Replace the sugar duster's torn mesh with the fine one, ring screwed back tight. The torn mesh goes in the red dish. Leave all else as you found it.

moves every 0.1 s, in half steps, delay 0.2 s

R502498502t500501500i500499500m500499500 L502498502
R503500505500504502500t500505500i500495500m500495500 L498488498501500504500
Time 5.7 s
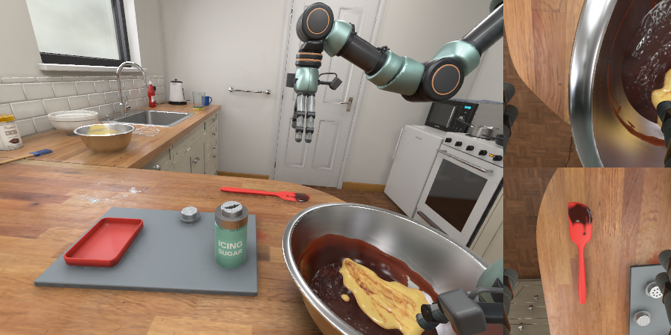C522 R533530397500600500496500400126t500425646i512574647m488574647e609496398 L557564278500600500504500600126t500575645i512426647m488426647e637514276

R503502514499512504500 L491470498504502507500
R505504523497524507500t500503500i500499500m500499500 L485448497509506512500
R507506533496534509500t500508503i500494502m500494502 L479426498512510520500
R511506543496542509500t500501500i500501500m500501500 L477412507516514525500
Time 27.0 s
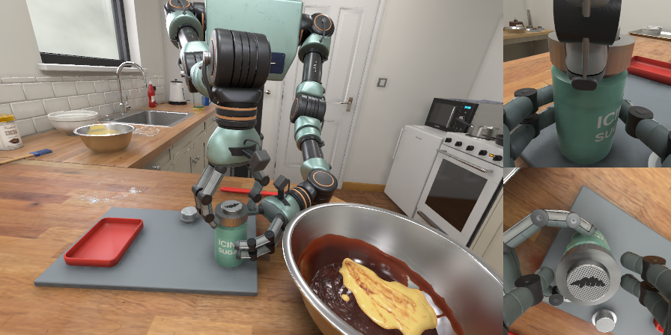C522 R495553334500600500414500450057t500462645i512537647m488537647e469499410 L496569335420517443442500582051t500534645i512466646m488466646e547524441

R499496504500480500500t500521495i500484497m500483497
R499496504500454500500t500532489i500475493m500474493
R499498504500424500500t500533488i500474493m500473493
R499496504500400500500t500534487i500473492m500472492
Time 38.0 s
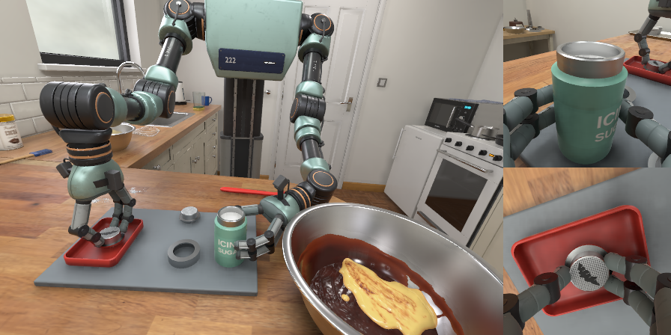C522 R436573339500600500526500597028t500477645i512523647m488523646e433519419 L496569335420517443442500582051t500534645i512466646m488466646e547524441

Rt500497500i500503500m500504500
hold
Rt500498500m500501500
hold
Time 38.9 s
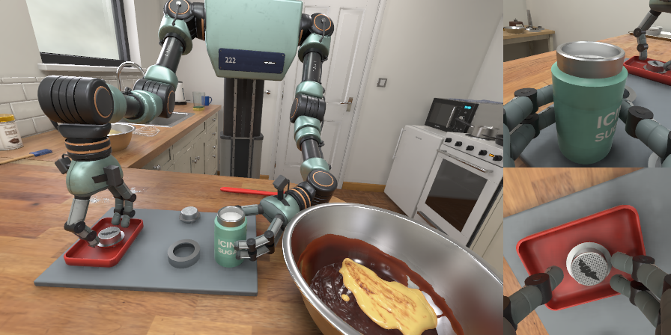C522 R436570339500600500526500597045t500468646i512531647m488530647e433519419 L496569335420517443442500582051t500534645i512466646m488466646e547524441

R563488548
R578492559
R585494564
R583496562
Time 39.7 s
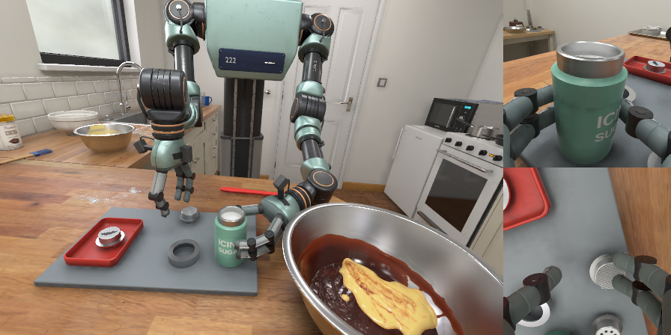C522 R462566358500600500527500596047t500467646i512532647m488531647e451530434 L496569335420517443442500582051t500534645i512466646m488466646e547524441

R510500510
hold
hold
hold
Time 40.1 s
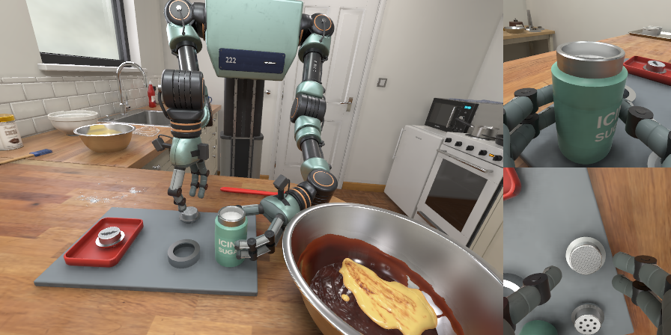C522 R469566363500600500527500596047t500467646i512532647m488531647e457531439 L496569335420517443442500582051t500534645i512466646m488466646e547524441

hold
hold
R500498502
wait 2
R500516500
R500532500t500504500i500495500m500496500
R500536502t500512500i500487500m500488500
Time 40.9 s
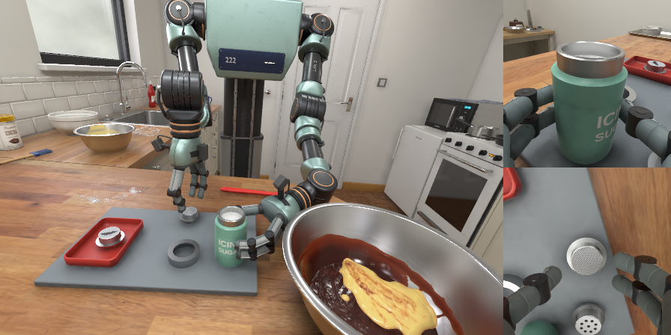C522 R469566363500600500527500596047t500467646i512532647m488531647e457531439 L496569335420517443442500582051t500534645i512466646m488466646e547524441

R500528502t500512500m500488500
R500516502t500502499i500498499m500498499
Rt500505498i500496498m500497499
Rt500510497i500493498m500495498
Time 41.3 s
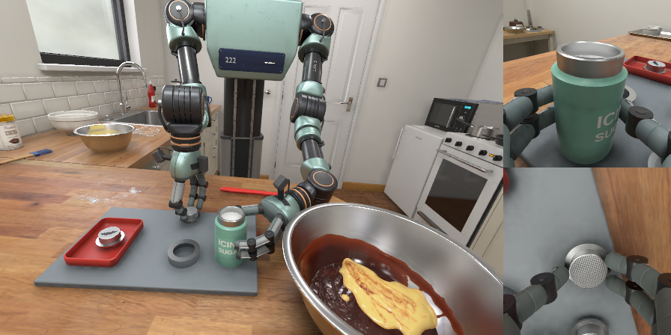C522 R469573363500600501527499596030t500476646i512523647m488523647e456532440 L496569335420517443442500582051t500534645i512466646m488466646e547524441

Rt500511497i500492498m500492498
Ri500492498
Rt500510497i500491498
hold
hold
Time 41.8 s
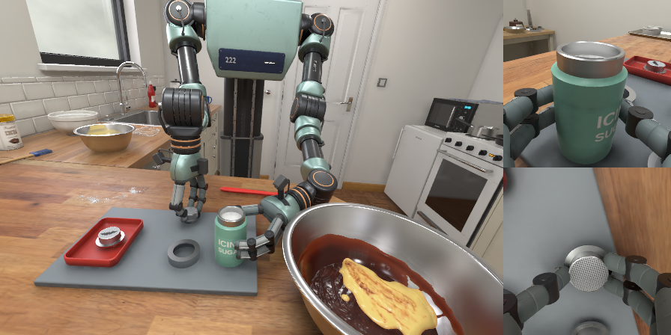C522 R469574363500600500527500596028t500477645i512523646m488522646e456532440 L496569335420517443442500582051t500534645i512466646m488466646e547524441

R502480502
R505458495498498500500
R517436474498492500500
R527426453500488500500
R536424437500486500500
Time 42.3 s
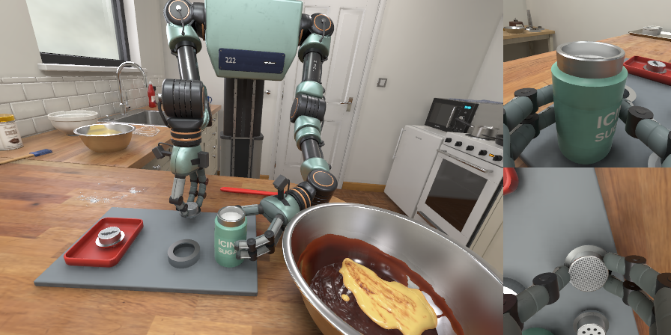C522 R469570362500600500526500596028t500477645i512523646m488522646e457531439 L496569335420517443442500582051t500534645i512466646m488466646e547524441

R542424428500482500500
R546432427500480500500
R551438430500482500500
R557456441498484498500
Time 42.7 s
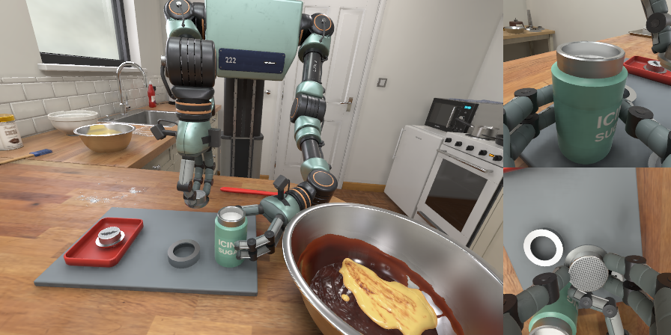C522 R478553347500600501514500599028t500477645i512523646m488522646e461520424 L496569335420517443442500582051t500534645i512466646m488466646e547524441

R563474452498486498500 Lt500467489i500528491m500528491
R560490473
R547496492498496500500
R527500502
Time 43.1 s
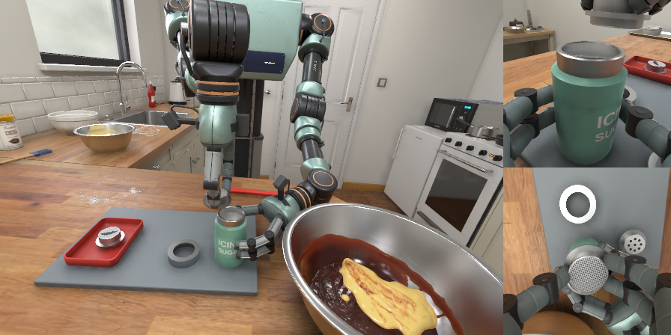C522 R490545335500600501503499600028t500477645i512523646m488522646e466502411 L496569335420517443442500582051t500534645i512467646m488466646e547524441

hold
hold
hold
R498498502
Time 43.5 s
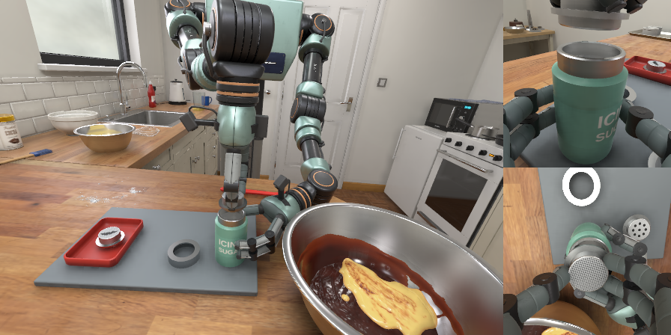C522 R496546334500600500501500600028t500477645i512523646m488522646e469497409 L496569335420517443442500582051t500534645i512467646m488467646e547524441

hold
R499502504
R497510507
R495516507
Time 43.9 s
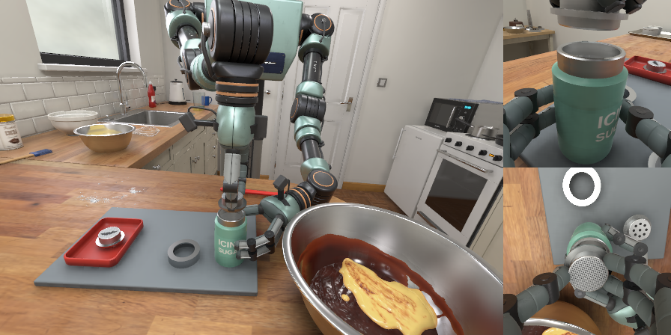C522 R495546334500600500502500600028t500477645i512523646m488522646e469497409 L496569335420517443442500582051t500534645i512467646m488467646e547524441

R497514505
R499512504
R499510504
R499508504
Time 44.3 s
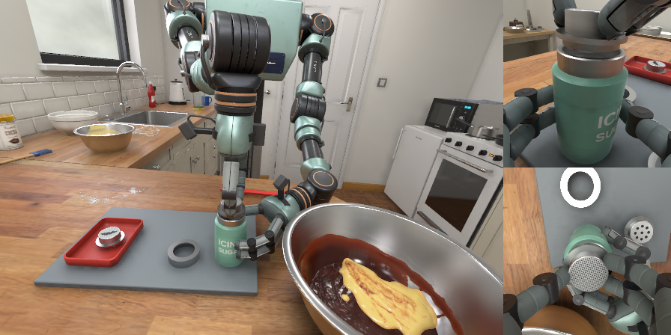C522 R495549334500600500502500600028t500477645i512523646m488522646e469499410 L496569335420517443442500582051t500534645i512467646m488467646e547524441

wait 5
R499498504
hold
hold
Rt500505499i500496499m500496499
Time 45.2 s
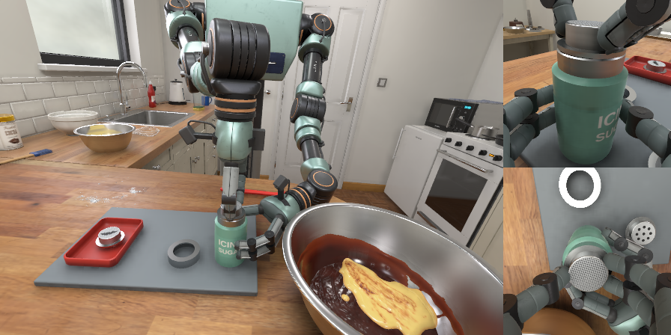C522 R495551334500600500502500600028t500477645i512523646m488522646e469499410 L496569335420517443442500582051t500535645i512467646m488467646e547524441

Rt500501500i500499500m500499500
Rt500499500i500502500m500502500
Rt500497500i500503500m500503500
Rt500497500i500504500m500504500
hold
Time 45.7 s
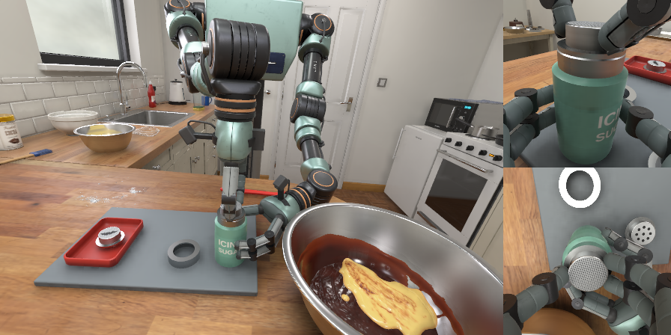C522 R495551334500600500502500600031t500475646i512523646m488523646e469499410 L496569335420517443442500582051t500535645i512467646m488467646e547524441

hold
Ri500502500
R499488504t500492500i500508500m500508500
R497470505t500484500i500516500m500516500
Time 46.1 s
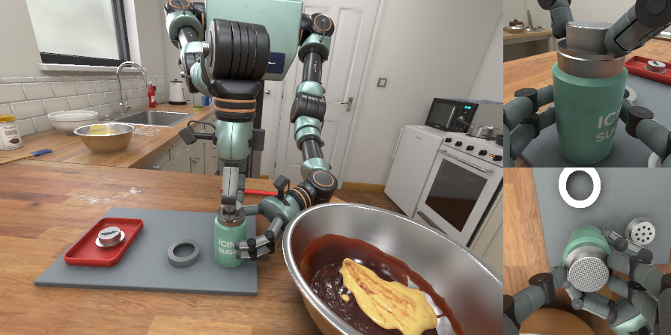C522 R495551334500600500502500600037t500473646i512527646m488526646e469499410 L496569335420517443442500582051t500535645i512467646m488467646e547524441

R488460502t500484500i500515500m500516500
R474462503500502500500
R453478502
R435500501502504500500
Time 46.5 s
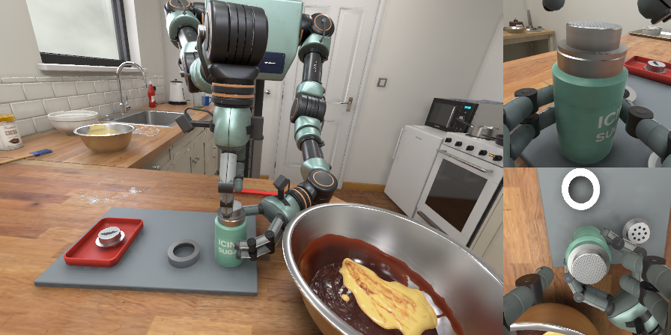C522 R493545334500600500502500600065t500458646i512541647m488540646e469499410 L496569335420517443442500582051t500535645i512467646m488467646e547524441

R426526499502506500500
R435550501500506500500
R449572502500506500500
R468586503500506500500
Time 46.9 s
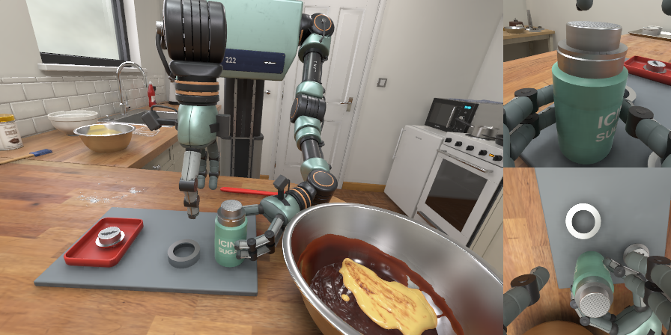C522 R480548334500600500505500600071t500455646i512543646m488543646e462503410 L496569335420517443442500582051t500535645i512467646m488467646e547524441

R482578502498504500500
R493562504498502500500
R498534502
R499510504
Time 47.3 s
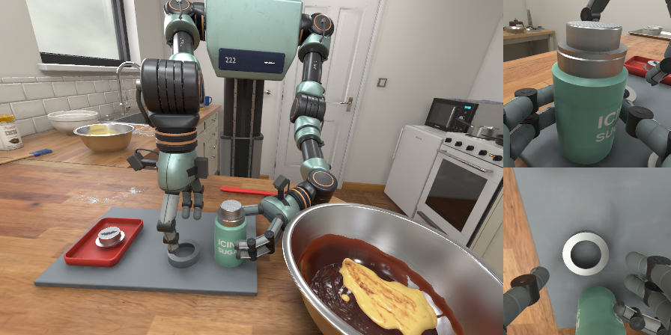C522 R474565334500600500509500600071t500455646i512543646m488543646e457509412 L496569335420517443442500582051t500535645i512467646m488467646e547524441

R499500504
hold
hold
R500514500
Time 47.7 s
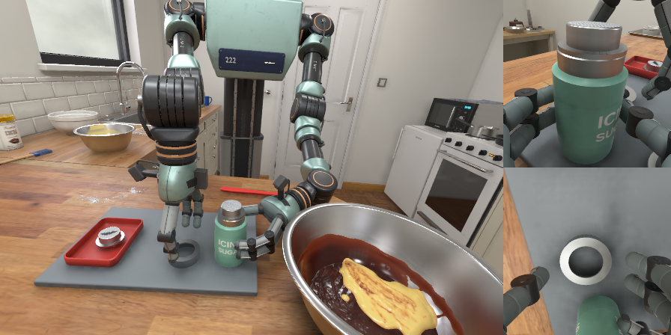C522 R473568334500600500509500600071t500455646i512543646m488543646e456509412 L496569335420517443442500582051t500535645i512467646m488467646e547524441

R502530498t500504500i500496500m500496500
R500534500t500512500i500488500m500488500
R500530502t500512500i500488500m500488500
R501518504t500512500i500488500m500488500
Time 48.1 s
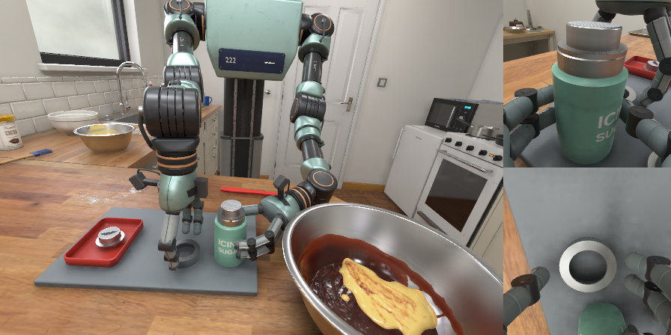C522 R474572333500600500509500600070t500456646i512543646m488543646e456508411 L496569335420517443442500582051t500535645i512467646m488467646e547524441

Rt500507498i500495499m500495499
Rt500519495i500487497m500487497
Rt500531489i500478494m500478494
Rt500533488i500475493m500476493
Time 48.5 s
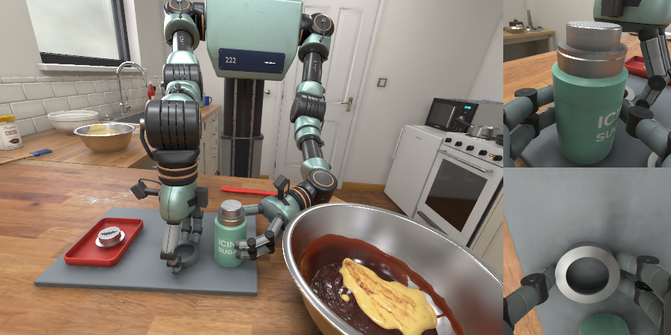C522 R474576333500600500509500600051t500465646i512533647m488533646e456507410 L496569335420517443442500582051t500535645i512467646m488467646e547524441

Rt500534488i500473493m500473493
Rt500533488
hold
R499494504
R499480504
R501462504
R503438504500498500500
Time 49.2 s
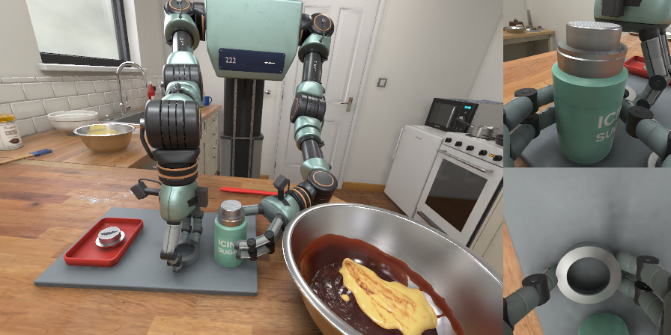C522 R474576333500600500509500600049t500467645i512533646m488533646e456507411 L496569335420517443442500582051t500535645i512467646m488467646e547524441

R505418505500496500500
R511404504500494500500
R520402506500492500500
R532410506500490502500
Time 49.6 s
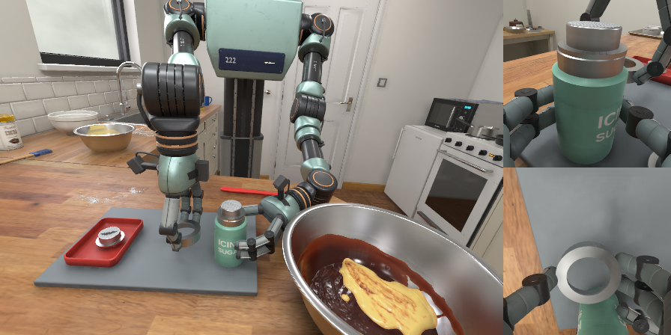C522 R474562333500600500507500600049t500467645i512533646m488533646e457508411 L496569335420517443442500582051t500535645i512467646m488467646e547524441

R544422505500490502500
R555440507502492500500
R561462508502494500500
R557488507500496500500
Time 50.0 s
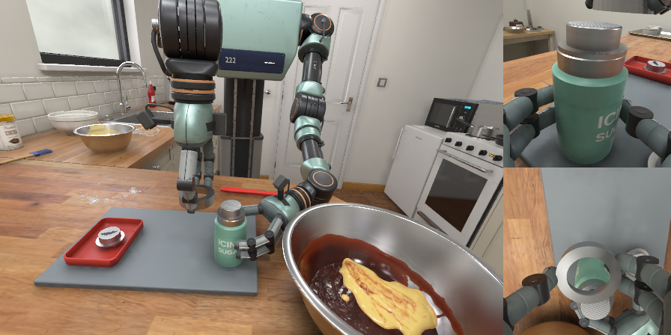C522 R482544333500600500500500600049t500467645i512533646m488533646e461504410 L496569335420517443442500582051t500535645i512467646m488467646e547524441

R548504506500496500500
R534518507
R517524505
R505516503
